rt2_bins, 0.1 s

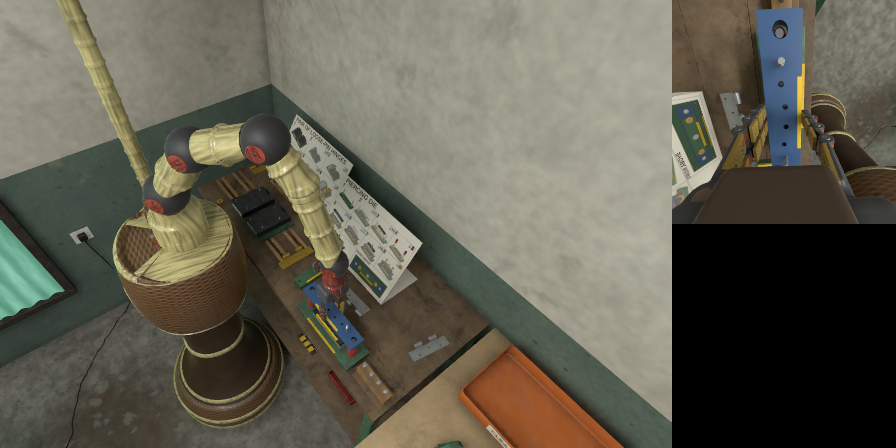R 402 -344 960, 0 0 -100, -98 -22 0, 53. Base. Camera 113 -937 2173, 29 58 -76, 91 -41 3

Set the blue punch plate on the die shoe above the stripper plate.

0 129 128 126 128 128 128 170 128 128 128
